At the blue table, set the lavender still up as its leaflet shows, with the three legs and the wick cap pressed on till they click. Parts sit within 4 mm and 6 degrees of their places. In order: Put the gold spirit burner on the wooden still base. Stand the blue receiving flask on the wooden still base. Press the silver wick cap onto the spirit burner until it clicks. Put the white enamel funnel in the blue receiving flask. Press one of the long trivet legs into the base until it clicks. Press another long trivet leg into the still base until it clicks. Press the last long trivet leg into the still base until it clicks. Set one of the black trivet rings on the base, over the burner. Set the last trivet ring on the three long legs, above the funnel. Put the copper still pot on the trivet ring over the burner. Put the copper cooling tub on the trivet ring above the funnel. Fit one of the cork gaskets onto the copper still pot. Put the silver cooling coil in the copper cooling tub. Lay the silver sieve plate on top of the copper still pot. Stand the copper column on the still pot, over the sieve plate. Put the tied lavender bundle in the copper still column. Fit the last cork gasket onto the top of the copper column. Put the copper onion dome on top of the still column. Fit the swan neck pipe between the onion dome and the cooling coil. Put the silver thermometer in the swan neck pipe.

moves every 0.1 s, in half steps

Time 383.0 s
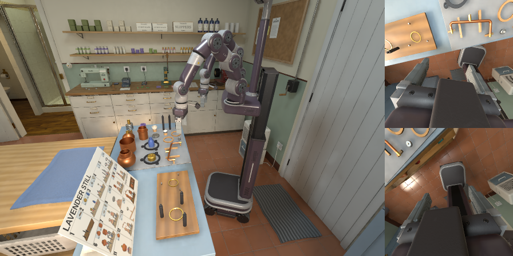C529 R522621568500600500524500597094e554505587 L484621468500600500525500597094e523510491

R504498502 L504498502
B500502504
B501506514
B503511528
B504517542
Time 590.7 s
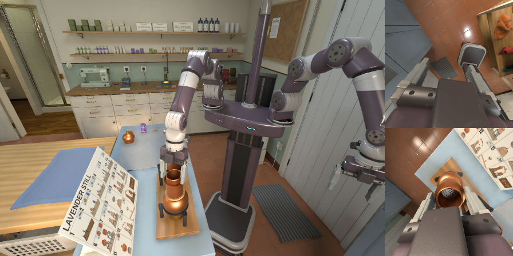C529 R481623374493598481407500537075e505525436 L634621355500600501414500551094e622512401

R491450510
R479448519498504499500
R454466534498510499500
R431492552500514500500
R416512566500516500500
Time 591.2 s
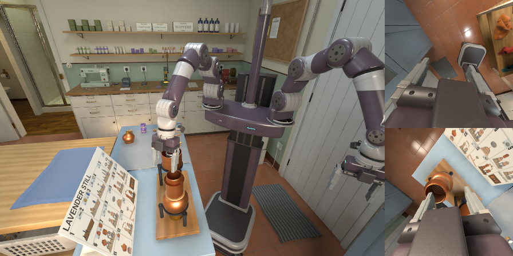C529 R470616382492598481410501544075e502519442 L634620355500600501414500551094e622512401

R412518573498518499500
R412520579498518499500
R413520582499518502500
R419520585499520502500
R420520588499520502497
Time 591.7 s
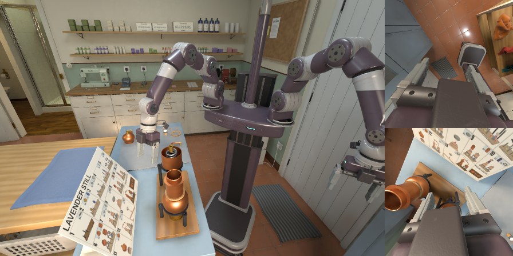C529 R448621402489598481419502558075e490519451 L634620355500600501414500551094e622512401

R421518590499518502500
R425520592501518503500
R430522595501518503500
R431520598499518502500
R435520599499518502500
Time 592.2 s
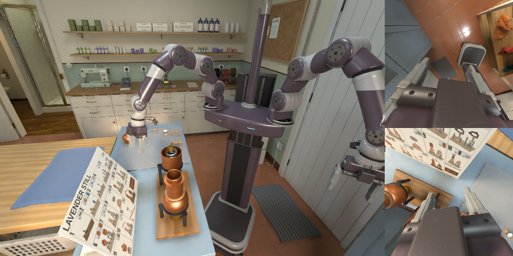C529 R429627426485597482429502570072e480521462 L633620355500600501414500551094e622512401

R436520602501518503500
R440520603501518503500
R444518604499518502497
R447518607501518503500
R451518608501518503500
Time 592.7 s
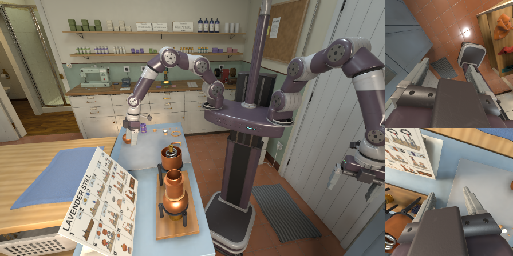C529 R416631450482597484440502580069e470525475 L633620355500600501414500551094e622512401

R455520610501518503500
R459520611501518503500
R460518613501518503500
R464520614501518503500
R468518614501518504500
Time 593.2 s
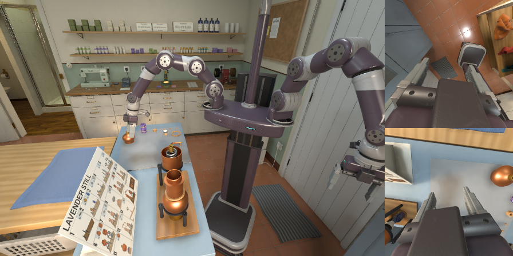C529 R404637481478597487454501589069e464530490 L633620355500600501414500551094e622512401

R472518615501518504500
R476520616501516503500
R480518617501516503500
R484518617501518503500
R486518617501518503500
